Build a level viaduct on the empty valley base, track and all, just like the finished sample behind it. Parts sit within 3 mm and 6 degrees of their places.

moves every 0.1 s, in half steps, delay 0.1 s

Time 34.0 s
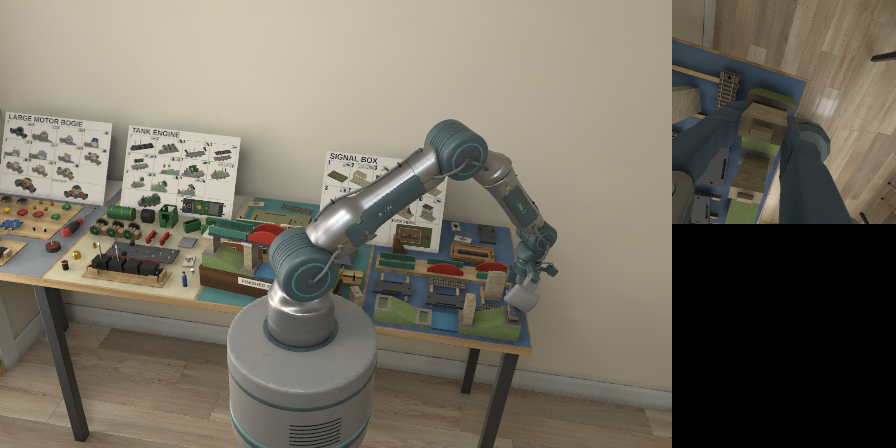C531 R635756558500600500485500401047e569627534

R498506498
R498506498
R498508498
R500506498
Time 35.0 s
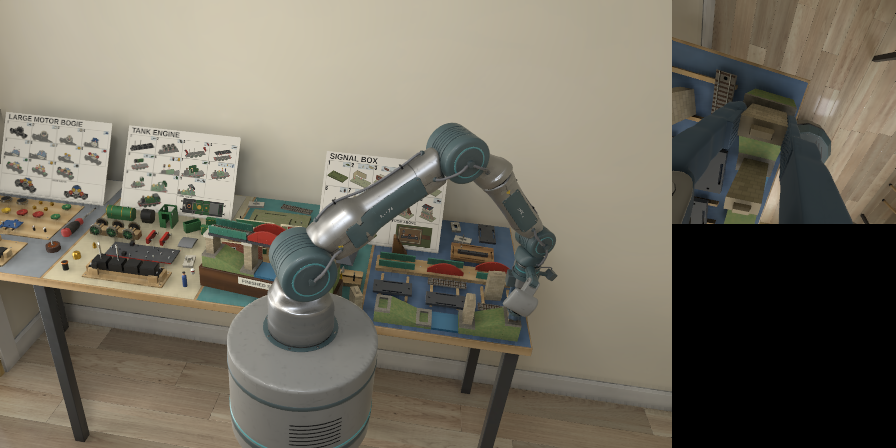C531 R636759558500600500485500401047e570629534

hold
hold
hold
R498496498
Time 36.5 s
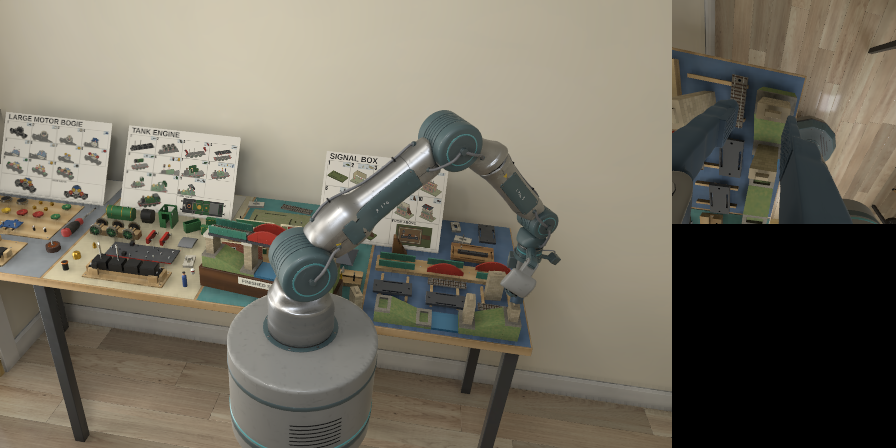C531 R634745561500600500472500404057e564621534

R479494583501578502500
R480494582500580500500
R480494582500580500500
R479494581501578501500
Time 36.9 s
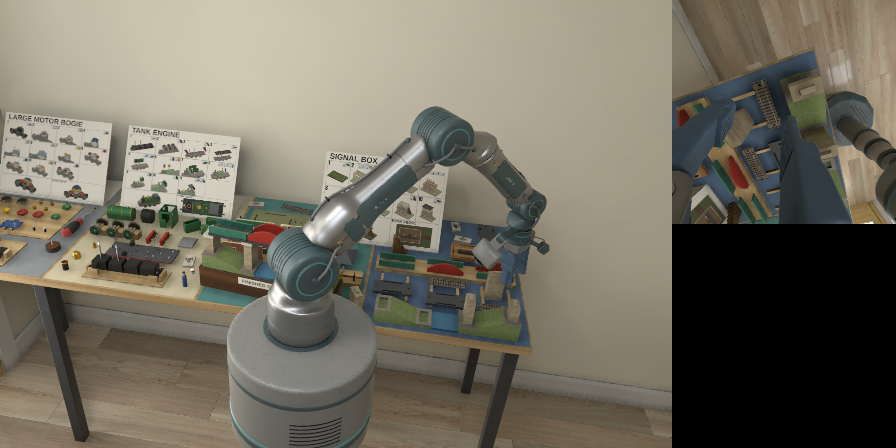C531 R631744578500600500426500433059e562623543

R481494581503578499500
R482496578501574498503
R484504560500558500500
R488512541502540500500
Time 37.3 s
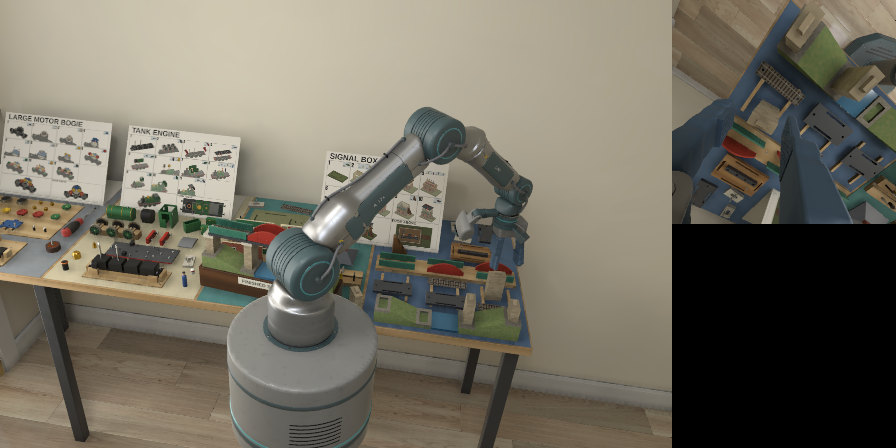C531 R627743596500600499401500484059e560627552

R495514518502522500500
R498512504
R498510498
R498506496
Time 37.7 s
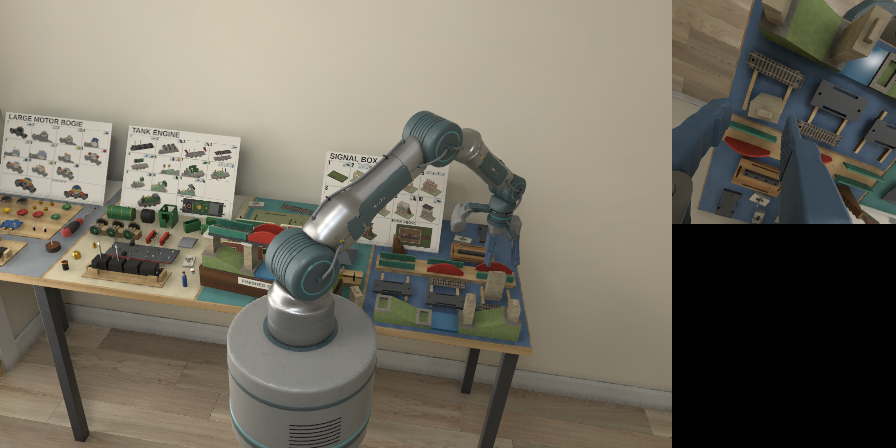C531 R626746602500600499400500504062e560631555

hold
R500500498
hold
R498498498
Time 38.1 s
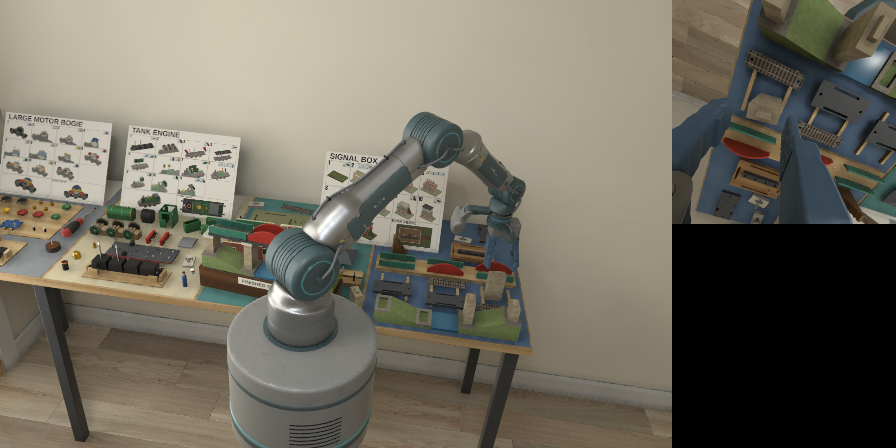C531 R626748601500600499400500503062e560631555

hold
hold
R498504498
R500512498
R500526498
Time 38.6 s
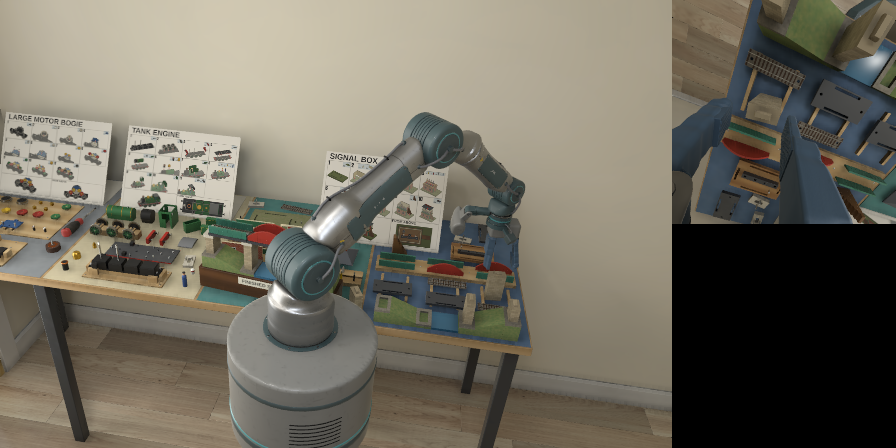C531 R626749602500600500400500503062e560631556

R500538498
R500542498
R502540498
R502530496
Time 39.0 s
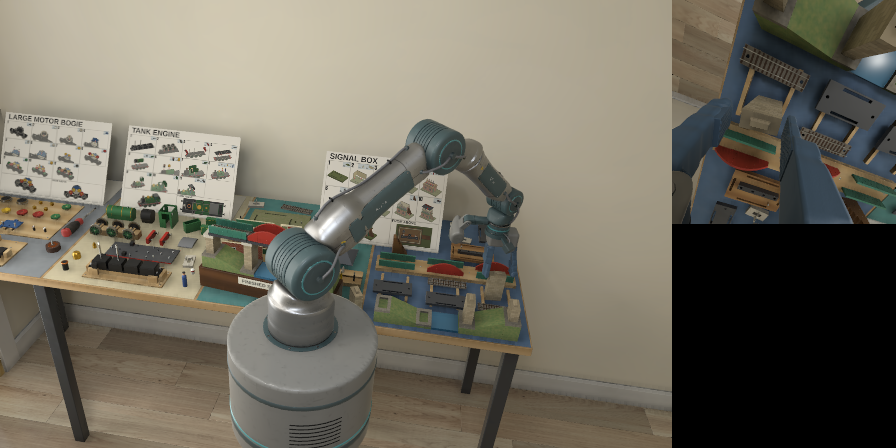C531 R626757602500600499400500503062e563636557

R502518496
R502506498
hold
hold
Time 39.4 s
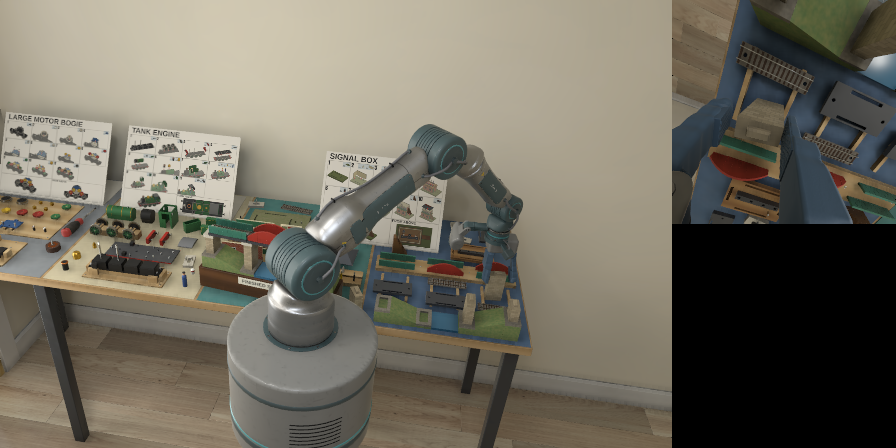C531 R627761602500600499400500503062e564639558

R498496498502500500460
R498496498502500500460
R498496496500500500460
R498498496500500500460
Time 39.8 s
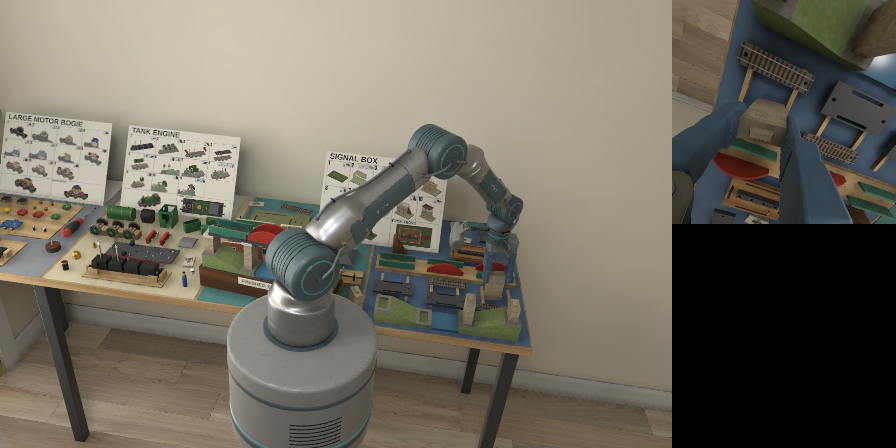C531 R627761602500600500400500503048e564639558

R498498498500500500490
R498498498500500500490
R498498498500500500490
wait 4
R498488498
R496476498
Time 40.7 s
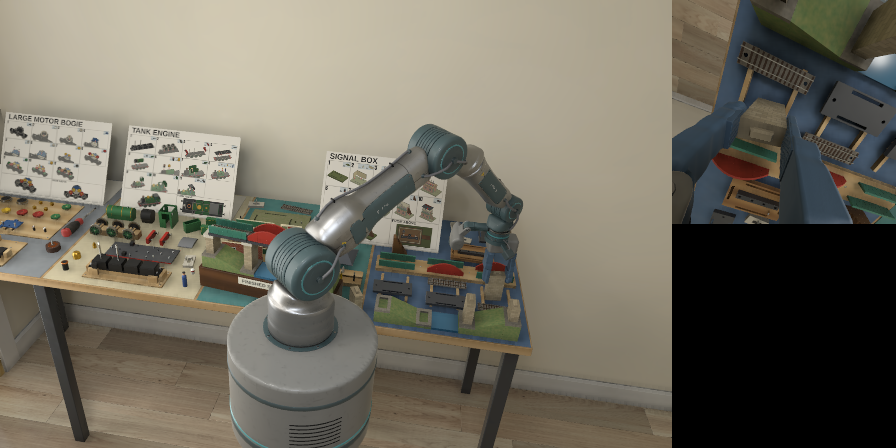C531 R627761602500600500400500503047e564639558

R494452496500504500500
R486434493500510500500
R469420484500528500500
R450418474500548500500
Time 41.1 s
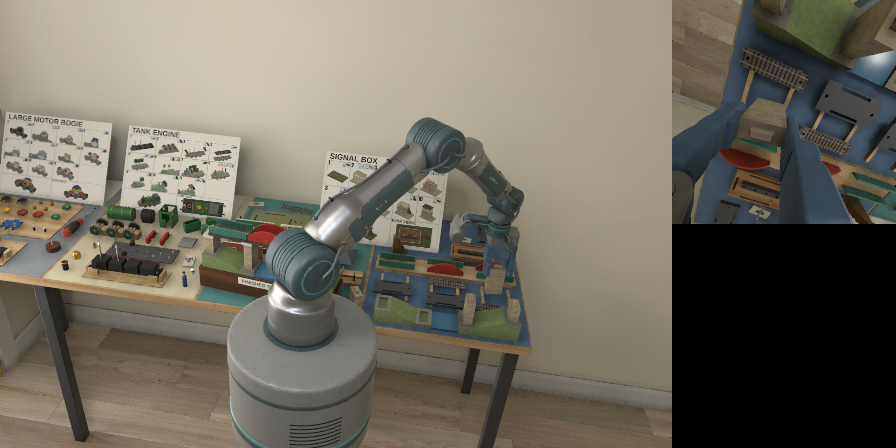C531 R626753601500600500400500507047e561633556

R434432465500564500500
R424450461500572500500
R421462462501574502500
R421466461501574502500
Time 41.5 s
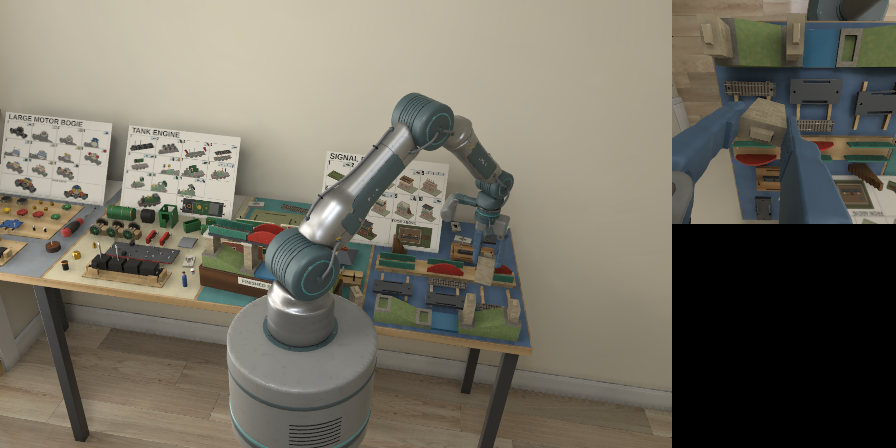C531 R613739595501600500412501548047e551617550

R421468459501576502500
R421468461501576501500
R421472462502574501500
R423480461499574502500
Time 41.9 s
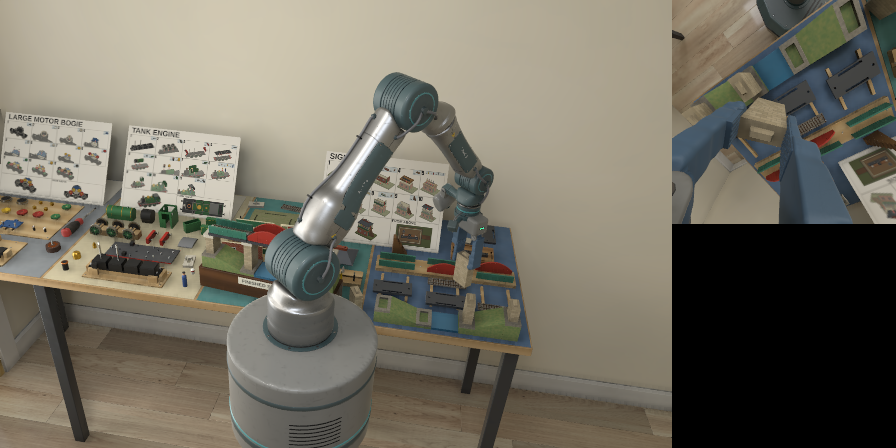C531 R597733587501600501452499588047e540604543

R427502462499572502500
R432528465500564502500
R450560474500546500500
R469582483500528500500
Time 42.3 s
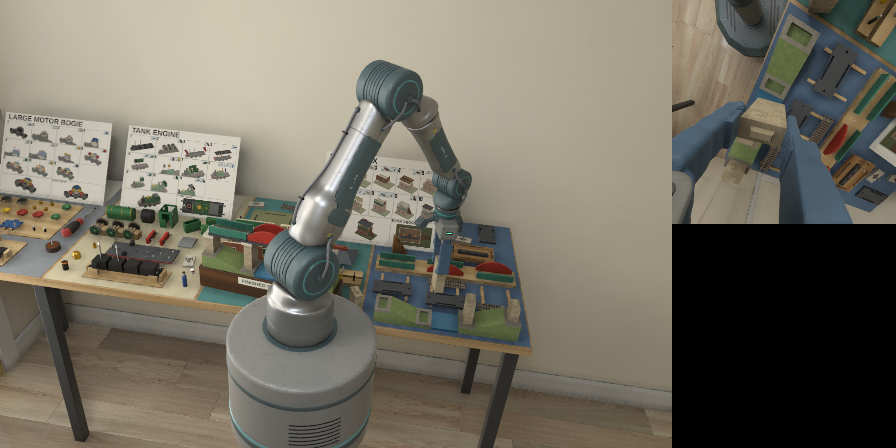C531 R581734580501600501502499600047e532598539

R485584492500514500500
R495568495
R497540496
R497518496
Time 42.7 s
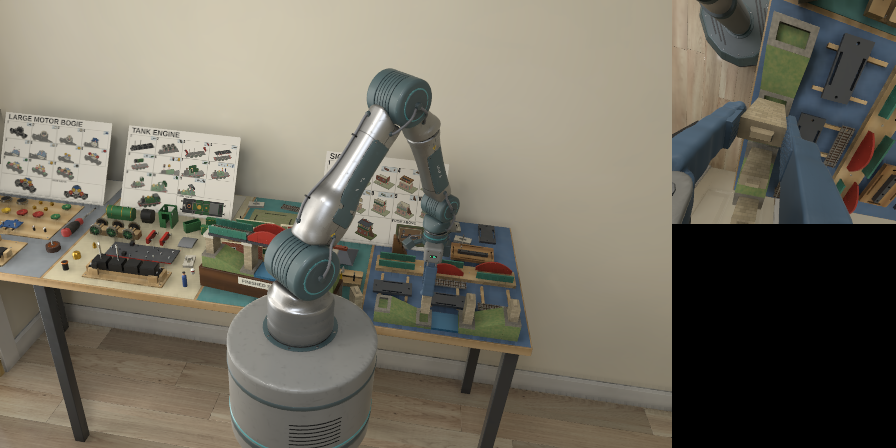C531 R577751578501600501515499599047e538605545

R498508498
R498506498
R500502498
hold
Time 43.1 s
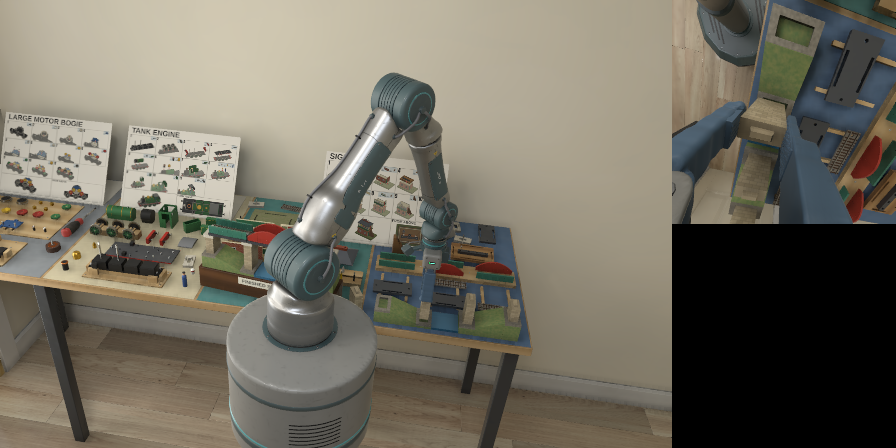C531 R577755578501600501515499599047e540607547

R500498498
hold
hold
hold
R498502502
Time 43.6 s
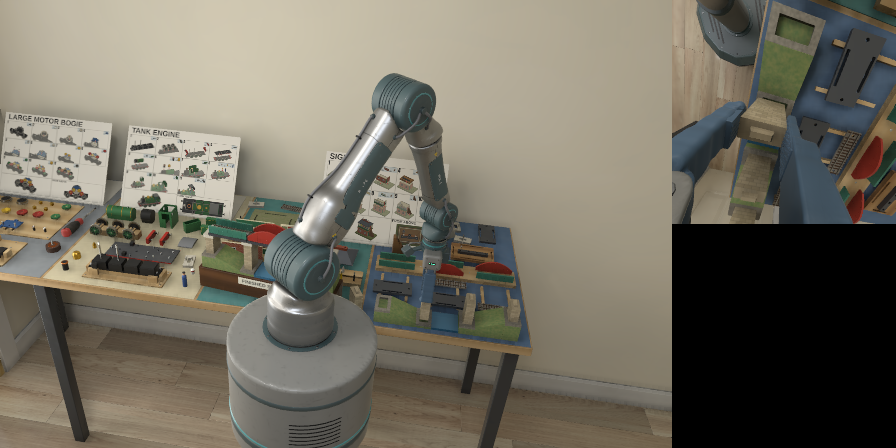C531 R577755578501600501515498599047e541607547

R501506506
R501506506
R500502502
hold
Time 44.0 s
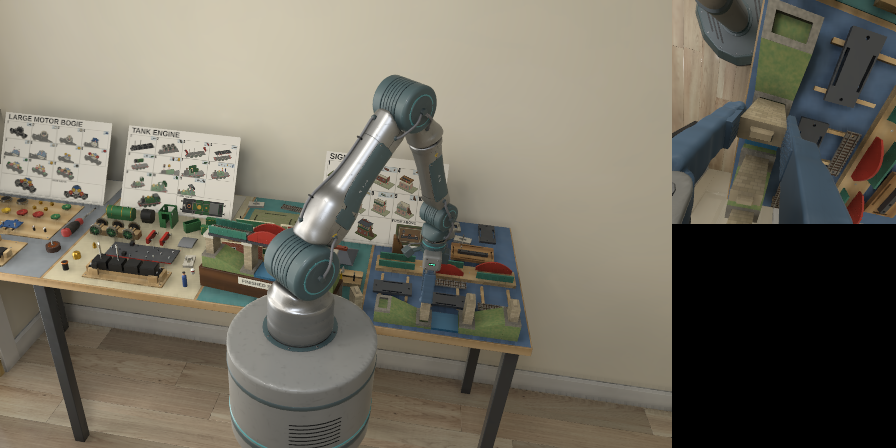C531 R578756579501600501515499599047e541609549

R500498498
hold
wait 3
R498500498
R498504498
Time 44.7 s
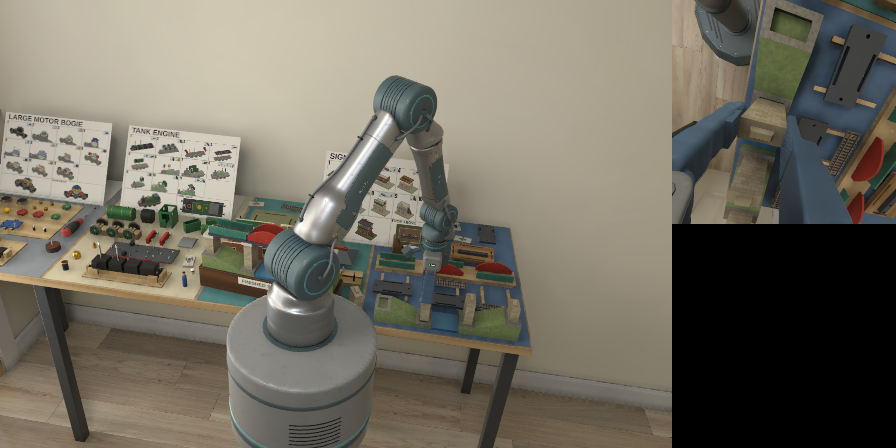C531 R578757580501600501515498599047e542609549

R498506498
R500506498
R500506498
R500506498
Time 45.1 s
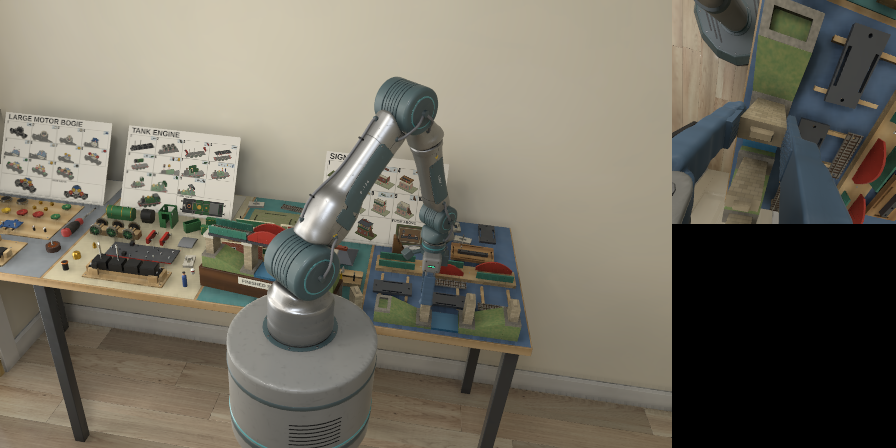C531 R578758580501600501515499599047e543610550

hold
hold
R498500498502500500510
R498500498502500500509
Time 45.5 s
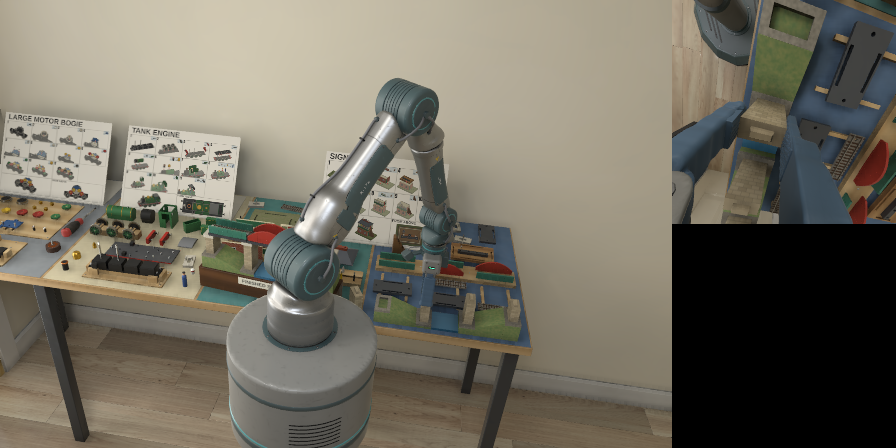C531 R578759580501600501515499599047e543611550

hold
hold
hold
hold
R500488500
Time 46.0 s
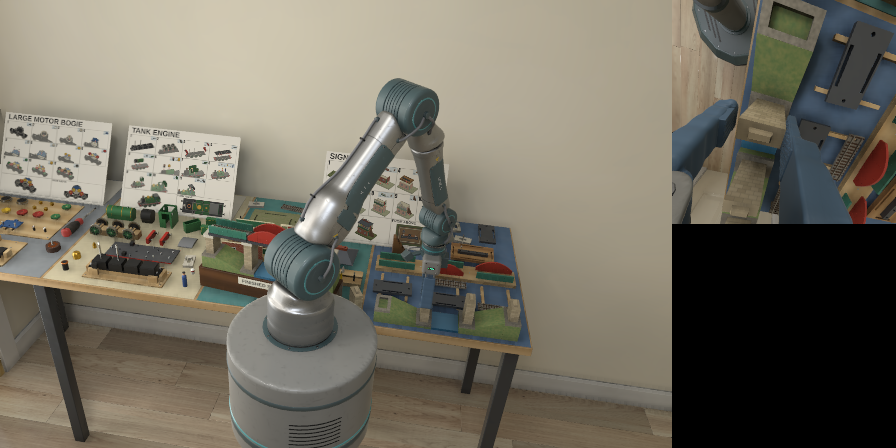C531 R578760580501600502515498599056e543611550

R500476502
R498458502
R494446501498500502500
R480450501499496504500
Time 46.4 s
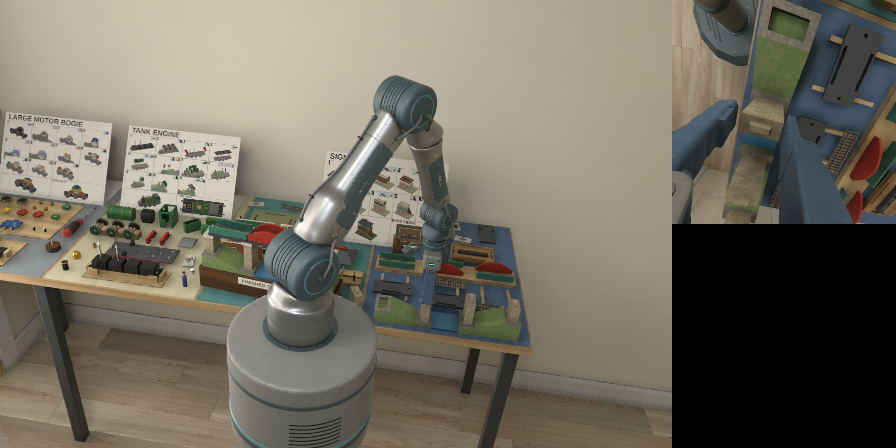C531 R578755580501600502515498599056e541608548

R460464505497490507500
R433478509496484513500
R409482516496478517503
R393484518496474520500
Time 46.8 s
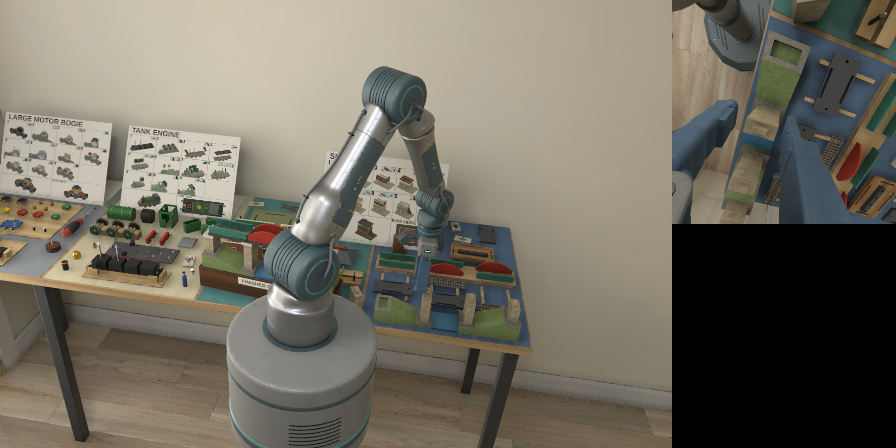C531 R570747582496600500509501600056e534603547

R385482519495472524500
R382482519498472526500
R385484518498472526500
R393492516499474524500
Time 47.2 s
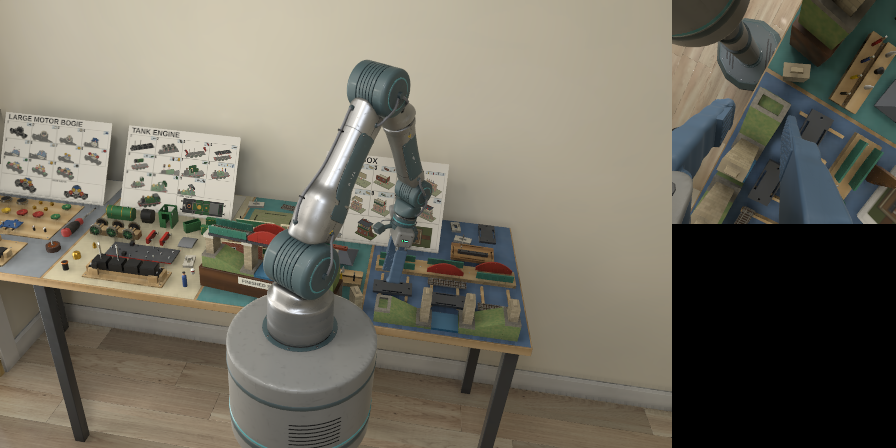C531 R547744587481598494488504599059e526601550

R406506514501478520500
R435530508501486515500
R464548505501492511500
R485542500
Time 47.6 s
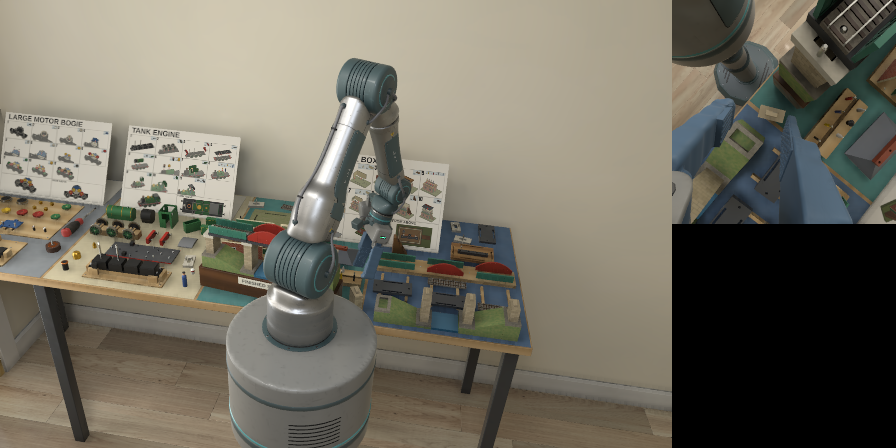C531 R527746590470595490472502596059e522603556

R496524499
R499510498
R499506498
R499504498
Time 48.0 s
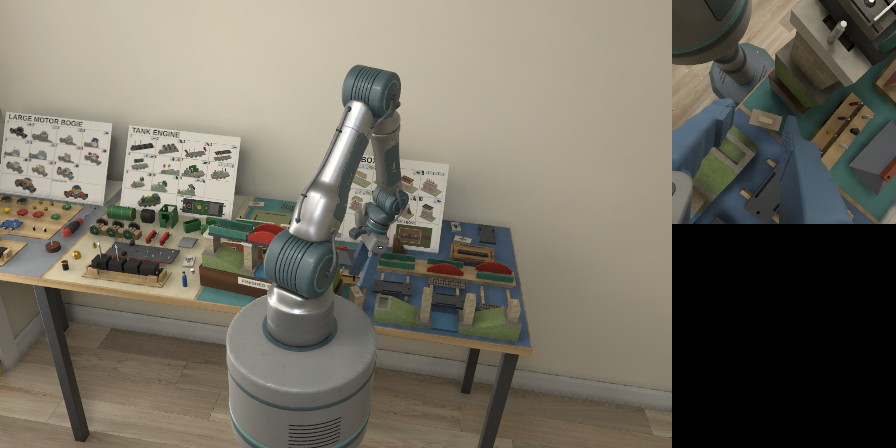C531 R526753590467594490471501596059e524607561

hold
hold
hold
R498506499
R498516501
